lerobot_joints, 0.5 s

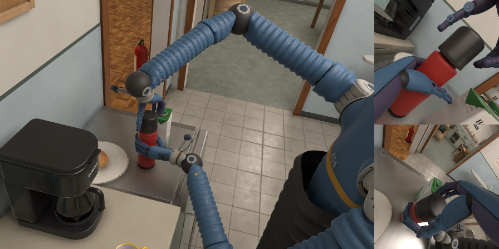R joints 110 24 -119 89 -82 105 -17, 747 -159 194, 1 0 -100, -25 -97 0, 105, tips 15 -18 141, 23 101 142, 6 101 142, -10 102 137. L joints 30 8 -57 96 -47 -50 160, 753 -206 85, 65 -76 0, -76 -65 0, 61, tips 14 -1 145, 23 -83 140, 6 -71 141, -10 -79 137. Torso joints 476. Camera 463 827 958, 10 -80 -60, -97 -21 12
{"right_j1.pos": 109.7, "right_j2.pos": 23.5, "right_j3.pos": -119.3, "right_j4.pos": 89.5, "right_j5.pos": -82.2, "right_j6.pos": 105.0, "right_j7.pos": -16.9, "right_grip.pos": 90, "right_thumb_x.pos": 15.1, "right_thumb_y.pos": -18.4, "right_thumb_z.pos": 141.2, "right_index_x.pos": 23.1, "right_index_y.pos": 101.1, "right_index_z.pos": 142.4, "right_middle_x.pos": 6.2, "right_middle_y.pos": 101.4, "right_middle_z.pos": 142.1, "right_ring_x.pos": -10.3, "right_ring_y.pos": 102.2, "right_ring_z.pos": 137.3, "left_j1.pos": 30.1, "left_j2.pos": 8.3, "left_j3.pos": -56.8, "left_j4.pos": 96.5, "left_j5.pos": -46.7, "left_j6.pos": -49.6, "left_j7.pos": 160.1, "left_grip.pos": 52, "left_thumb_x.pos": 14.2, "left_thumb_y.pos": -1.5, "left_thumb_z.pos": 145.1, "left_index_x.pos": 22.8, "left_index_y.pos": -83.3, "left_index_z.pos": 140.5, "left_middle_x.pos": 5.9, "left_middle_y.pos": -70.9, "left_middle_z.pos": 141.2, "left_ring_x.pos": -10.4, "left_ring_y.pos": -79.4, "left_ring_z.pos": 137.2, "t1.pos": 476.3}

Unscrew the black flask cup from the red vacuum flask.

{"right_j1.pos": 107.1, "right_j2.pos": 22.4, "right_j3.pos": -118.9, "right_j4.pos": 78.4, "right_j5.pos": -61.1, "right_j6.pos": 108.5, "right_j7.pos": 13.0, "right_grip.pos": 81, "right_thumb_x.pos": 15.2, "right_thumb_y.pos": -12.3, "right_thumb_z.pos": 142.3, "right_index_x.pos": 23.1, "right_index_y.pos": 97.0, "right_index_z.pos": 142.4, "right_middle_x.pos": 6.2, "right_middle_y.pos": 95.1, "right_middle_z.pos": 142.1, "right_ring_x.pos": -10.3, "right_ring_y.pos": 95.8, "right_ring_z.pos": 137.2, "left_j1.pos": 30.1, "left_j2.pos": 8.3, "left_j3.pos": -56.8, "left_j4.pos": 96.5, "left_j5.pos": -46.6, "left_j6.pos": -49.6, "left_j7.pos": 160.1, "left_grip.pos": 38, "left_thumb_x.pos": 15.2, "left_thumb_y.pos": -38.5, "left_thumb_z.pos": 146.1, "left_index_x.pos": 21.4, "left_index_y.pos": -62.4, "left_index_z.pos": 138.7, "left_middle_x.pos": 5.7, "left_middle_y.pos": -54.0, "left_middle_z.pos": 135.7, "left_ring_x.pos": -10.2, "left_ring_y.pos": -71.2, "left_ring_z.pos": 136.2, "t1.pos": 476.8}
